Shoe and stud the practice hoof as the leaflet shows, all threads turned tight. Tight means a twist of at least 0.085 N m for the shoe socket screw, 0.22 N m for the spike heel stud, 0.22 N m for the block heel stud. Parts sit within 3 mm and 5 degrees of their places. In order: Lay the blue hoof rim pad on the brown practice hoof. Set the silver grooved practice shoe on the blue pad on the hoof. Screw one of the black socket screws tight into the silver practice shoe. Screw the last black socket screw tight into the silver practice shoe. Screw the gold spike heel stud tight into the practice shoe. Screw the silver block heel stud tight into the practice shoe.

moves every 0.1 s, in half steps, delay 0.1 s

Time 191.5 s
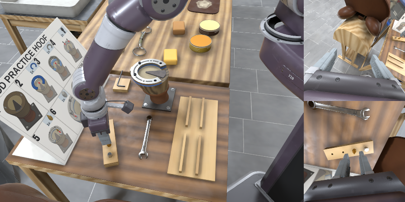C547 R455658357500600500520500402028e502549366 L561601258426566487483500599094e612495277

R502534501
R502532501
R502528501
R504518501
hold
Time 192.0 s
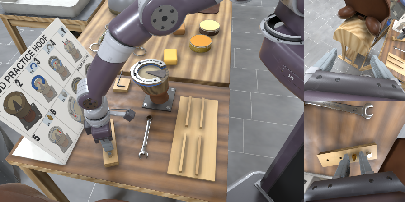C547 R456667357501600500520500402028e501558367 L561601258426566487483500599094e612495277

hold
R502498501
hold
R502498501500500500472
hold
hold
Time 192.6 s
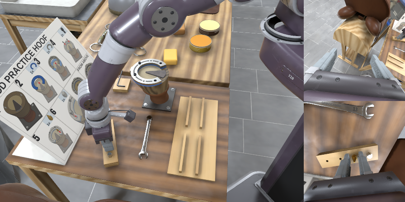C547 R456667358500600500520500402012e501559367 L561601258426566487483500599094e612495277

hold
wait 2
R502474501499484502500
R505448506499468502500
R519432527500452500500
R535430550500438500500
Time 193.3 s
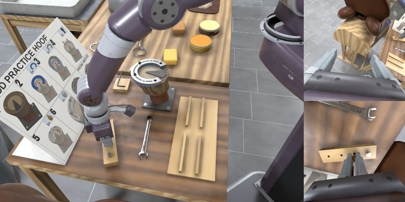C547 R456662358499600500532500405011e502553367 L561601258426566487483500599094e612495277

R545434567500432500500
R551436575501430498500
R552440578501430498500
R550440577501430498500
R550442577501430498500
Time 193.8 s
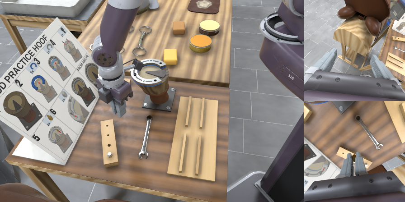C547 R467645376498600499582501443011e507530378 L561601258426566487483500599094e612495277

R554446578502430499500
R557458582502430499500
R558472588501430498500
R559486590501430498500
R561498591500430500500
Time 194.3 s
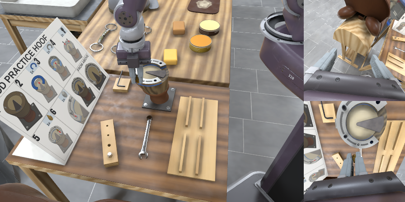C547 R482632398499600499600501505011e517515392 L561601258426566487483500599094e612495277

R559502590502430501500
R557502583502432501500
R547500568502444501500
R535500550501460498500
R519500527501478498500
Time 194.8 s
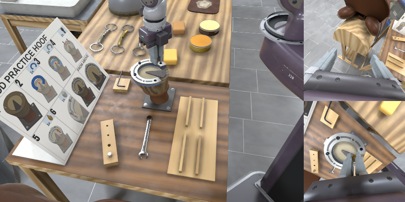C547 R496633421499600499578501563011e525513407 L561601258426566487483500599094e612495276

hold
hold
hold
R502500501
R502504501
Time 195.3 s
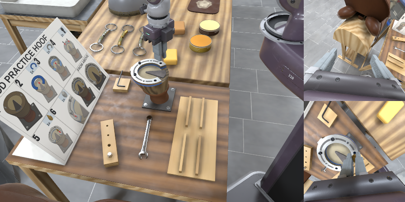C547 R499633424500600500571500570011e526513409 L561601258426566487483500599094e612495277

R502508499501500502500
R502510499
R502510501
R502510501
R502508501
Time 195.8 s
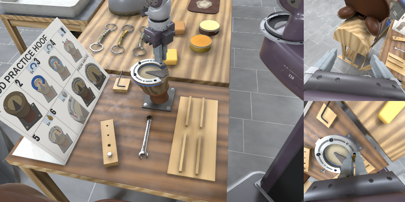C547 R499636424499600500571501570011e525515410 L561601258426566487483500599094e612495277

R501508498
R501506498
hold
R502498499
hold
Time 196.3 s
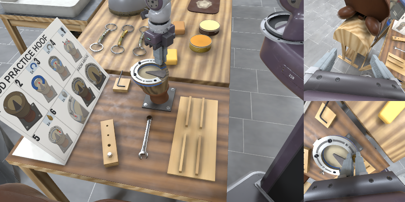C547 R499637424499600500571501570011e524517410 L561601258426566487483500599094e612495277

hold
hold
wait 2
R502498499500520500500
R502498499500544500500
R501498498500572500500
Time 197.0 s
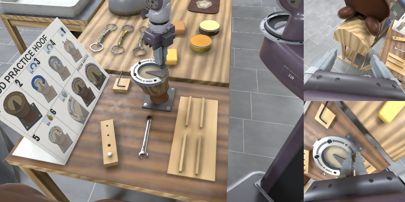C547 R499637424499600500576501565011e524517410 L561601258426566487483500599094e612495277

R501498498500596500500
R501498498500604500500
R501498498500608500500
R501498498500608500500
R500498500500608500500
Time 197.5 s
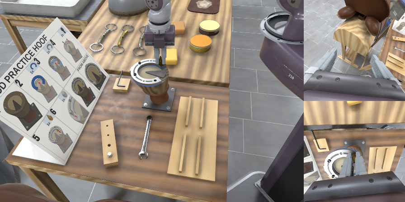C547 R499637424499600500599501483011e524517410 L561601258426566487483500599094e612495277

R500498500500610500500
R500498500500610500500
R501498498500608500500
R501498498500608500500
R500498500499610502500
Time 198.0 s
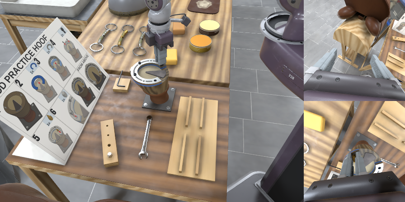C547 R499638424499600501536501407011e524517410 L561601258426566487483500599094e612495277

R500498500499608502500
R500498500500608500500
R500498500500610500500
R500498500499610502500
R500498500499608502500
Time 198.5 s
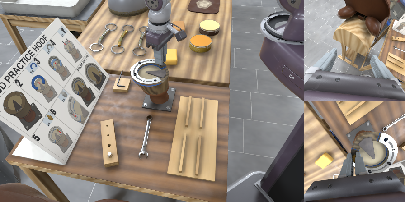C547 R499638424499600500437500422011e524517410 L561601258426566487483500599094e612495277

R500498500500608500500
R500498500500608500500
R500498500499610502500
R500498500499610502500
R502498501500610500500
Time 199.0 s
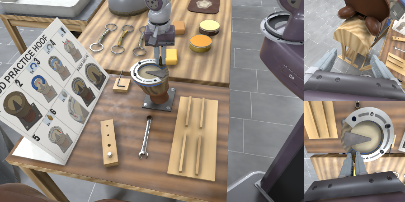C547 R499638424499600500401499515011e524517411 L561601258426566487483500599094e612495277

R502498501500608500500
R502498501502608501500
R502498501502610501500
R500498500500608500500
R502498501500604500500
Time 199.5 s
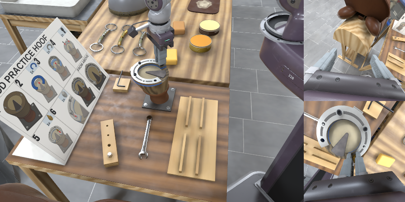C547 R499638424499600500463499593011e524517411 L561601258426566487483500599094e612495277

R502498501502582501500
R502498501500554500500
R502498501500528500500
hold
hold
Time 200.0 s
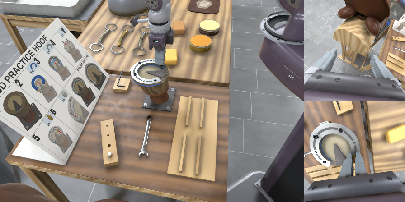C547 R499638424499600500528500596011e524517411 L561601258426566487483500599094e612495277

hold
R502498499500472500512
R502498499500442500500
R502498501500418500500
R500498500500400500500
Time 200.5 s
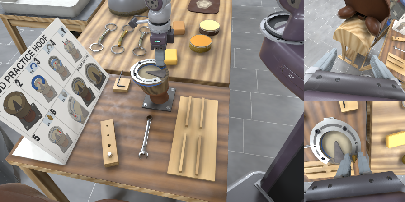C547 R499638424499600500507500600023e524517411 L561601258426566487483500599094e612495277

R501498498500392500500
R502498499500390500500
R502498499500392500500
R502498499500392500500
R502498499500392500500
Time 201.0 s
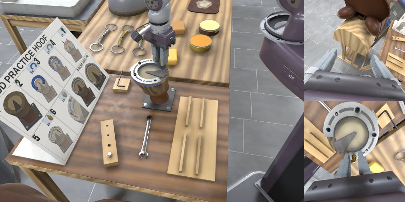C547 R499638424499600501420499560023e524517410 L561601258426566487483500599094e612495277

R502498501500390500500
R502498501500390500500
R502498499500392500500
R502498499500392500500
R502498499500392500500
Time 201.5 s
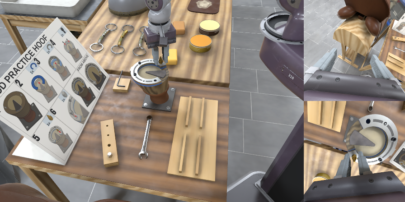C547 R499638424499600501408499460023e524517411 L561601258426566487483500599094e612495277

R502498499500392500500
R500498500500390500500
R500498500500390500500
R502498499500392500500
R502498499500392500500
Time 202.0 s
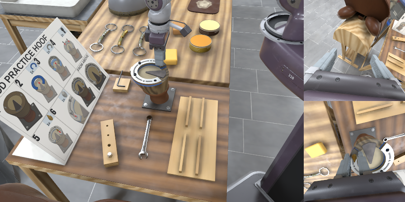C547 R499638424499600500488500401023e524517411 L561601258426566487483500599094e612495277

R502498499502392501500
R502498501502390501500
R502496501500390500500
R502498499500392500500
R502498499502392501500
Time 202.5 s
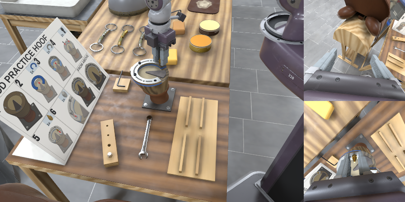C547 R499637424499600500580501440023e524517411 L561601258426566487483500599094e612495277

R502498499502394501500
R501498498500402500500
R501498498500438500500
R502498501
R502498501500498500500
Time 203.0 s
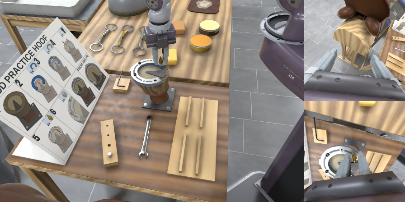C547 R499637424499600500597501523023e524517410 L561601258426566487483500599094e612495277

hold
R502498499500500500476
hold
R502498501
hold
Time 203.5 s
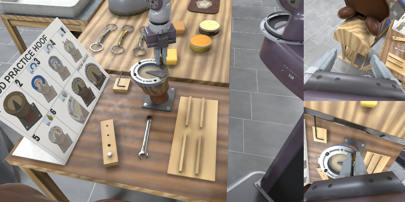C547 R499637424499600500597501524012e524517411 L561601258426566487483500599094e612495277

R502498501500506500500
R502498501500528500500
R502498501500554500500
R502498501500580500500
R502498501500600500500
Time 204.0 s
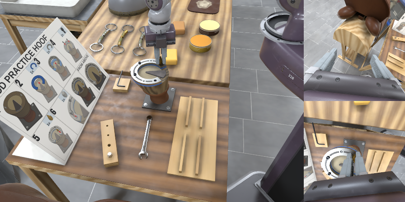C547 R499637424499600500600501503011e524517411 L561601258426566487483500599094e612495277

R502498501500608500500
R502498501500608500500
R502498501500608500500
R502498501500608500500
R502498501500610500500
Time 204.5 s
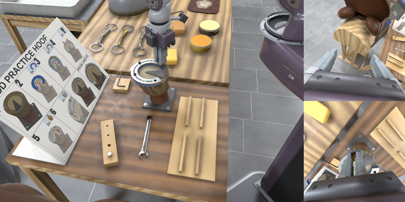C547 R499637424499600500556501417011e524517411 L561601258426566487483500599094e612495277

R502498501500608500500
R502498501500608500500
R502498501500608500500
R502498501500608500500
R502498501500610500500
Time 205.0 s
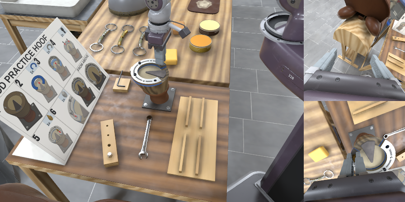C547 R499638424499600500457500410011e524517411 L561601258426566487483500599094e612495277

R502498501500610500500
R502498501500608500500
R502498501500608500500
R502498501500610500500
R502498501500608500500
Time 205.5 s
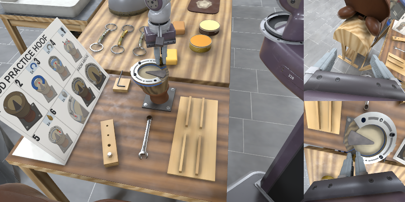C547 R499638424499600500400499492011e524517411 L561601258426566487483500599094e612495277

R502498501500608500500
R502498501500608500500
R502498501500608500500
R502498501500610500500
R502498501500608500500
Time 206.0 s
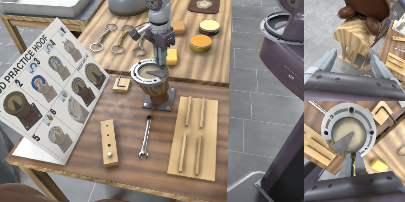C547 R499638424499600500443499582011e524517411 L561601258426566487483500599094e612495277

R502498501500606500500
R502498501500598500500
R502498501500560500500
R502498501500522500500
hold
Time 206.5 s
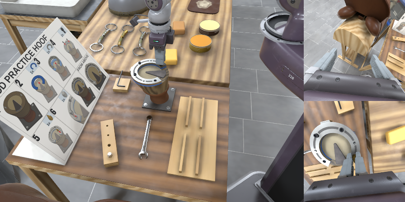C547 R499638424499600500526500596011e524517411 L561601258426566487483500599094e612495277

hold
R502498501500474500512
R502498501502448501500
R502498501500422500500
R502498499500402500500
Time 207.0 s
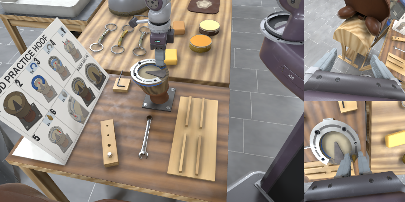C547 R499638425499600501509499600023e524517411 L561601258426566487483500599094e612495277

R502498499500394500500
R502498499500390500500
R502498499500390500500
R502498499500392500500
R501498498500392500500
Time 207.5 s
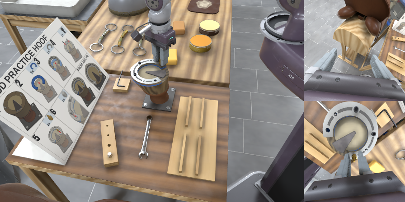C547 R499638424499600501421499561023e524517411 L561601258426566487483500599094e612495277

R500498500500390500500
R502498501500392500500
R502498499500392500500
R502498499500392500500
R502498499500392500500
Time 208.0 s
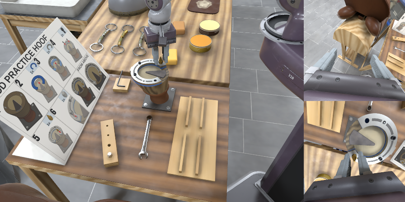C547 R499638424499600500407499463023e524517411 L561601258426566487483500599094e612495277

R502498499500392500500
R502498501500392500500
R502498501500392500500
R501500498502390501500
R501500498502390501500
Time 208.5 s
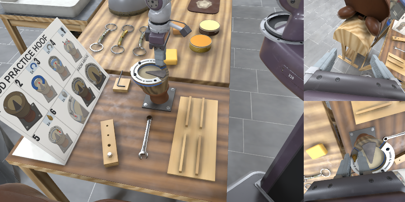C547 R499638424499600500485500401023e524517411 L561601258426566487483500599094e612495277

R502498499500396500500
R502498501500414500500
R502498501500436500500
R502498499500466500500
hold
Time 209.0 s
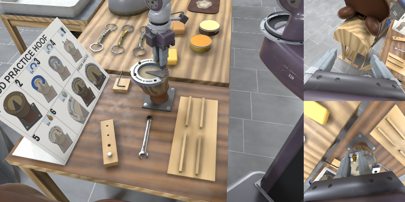C547 R499638424499600500566501425023e524517411 L561601258426566487483500599094e612495277

hold
R502498501502500501476
hold
R500498500500500500500
hold
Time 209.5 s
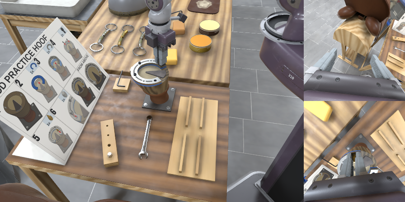C547 R499638424499600501569501428011e524517411 L561601258426566487483500599094e612495277

R501498498500504500500
R501498498500524500500
R500498500500550500500
R500498500500578500500
R500498500499598502500
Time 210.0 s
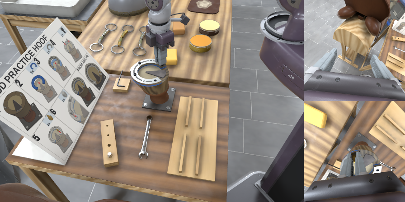C547 R499638424499600501547501412011e524517411 L561601258426566487483500599094e612495277

R500498500499608502500
R500498500500610500500
R500498500500608500500
R500498500499608502500
R500498500499610502500
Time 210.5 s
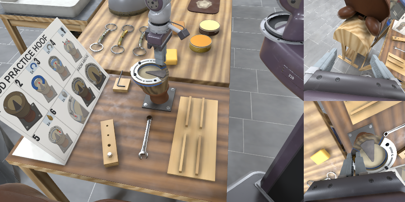C547 R499638424499600500450500414011e524517411 L561601258426566487483500599094e612495277

R502498501500608500500
R502498501500608500500
R502498501500610500500
R502498501500610500500
R502498501500610500500
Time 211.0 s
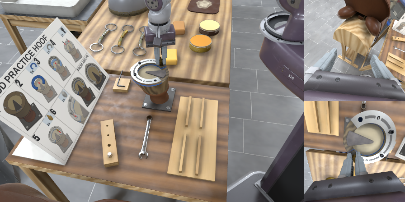C547 R499638424499600500400499500011e524517411 L561601258426566487483500599094e612495277

R502498501500608500500
R502498501500608500500
R502498501500608500500
R502498501500608500500
R502498501500610500500
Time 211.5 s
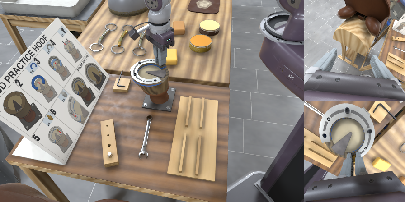C547 R499638424499600500449499586011e524517411 L561601258426566487483500599094e612495277

R502498501500606500500
R502498501500586500500
R502498501500562500500
R502498501500534500500
hold
